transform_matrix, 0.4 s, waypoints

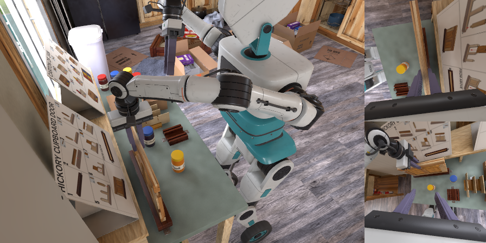R 359 -99 1232, 29 40 -87, -13 -88 -45, 64. L 539 33 1055, 0 -1 -100, 100 3 0, 19. Base. Camera 594 627 1705, -26 -68 -69, -92 39 -4
right matrix: 0.949 -0.129 0.289 0.359 -0.241 -0.885 0.398 -0.099 0.204 -0.448 -0.871 1.232; gripper: 0.064
left matrix: -0.027 1.000 -0.002 0.539 1.000 0.026 -0.005 0.033 -0.005 -0.002 -1.000 1.055; gripper: 0.019
base: 0.000 0.000 0.000

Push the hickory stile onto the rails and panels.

right matrix: 0.949 -0.129 0.288 0.359 -0.241 -0.885 0.399 -0.100 0.204 -0.448 -0.870 1.231
left matrix: -0.024 1.000 0.001 0.539 1.000 0.024 -0.005 0.033 -0.005 0.001 -1.000 1.050; gripper: 0.009
